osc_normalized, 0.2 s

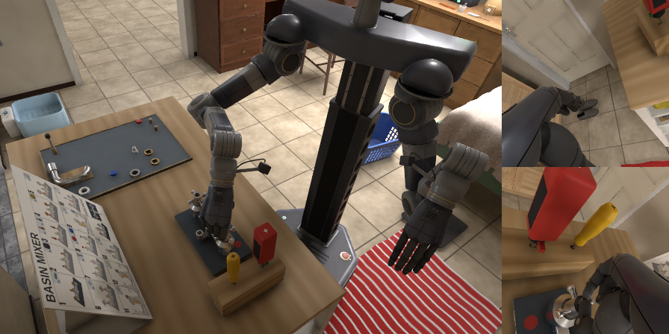R 560 -31 954, 0 0 -100, 86 51 0, 0, tips 18 37 105, 18 56 109, 6 43 69, -9 41 61, -21 40 55. L 346 352 1016, 0 0 -100, -100 0 0, 96, tips 15 12 123, 21 -106 124, 4 -106 125, -13 -107 122, -28 -104 102. Base. Camera 937 320 1693, -58 -43 -70, -62 78 4

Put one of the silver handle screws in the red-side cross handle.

[0.000, 0.000, 0.000, 0.000, 0.000, 0.000, 0.99, 0.000, 0.000, 0.000, 0.000, 0.000, 0.000, 0.000, 0.000, 0.000, 0.000, 0.000, 0.000, 0.000, 0.000, 0.000, 0.000, 0.000, 0.000, 0.000, 0.000, 0.000, -1.00, 0.000, 0.000, 0.000, 0.000, 0.000, 0.000, 0.000, 0.000, 0.000, 0.000, 0.000, 0.000, 0.000, 0.000, 0.000, 0.000, 0.000, 0.000]
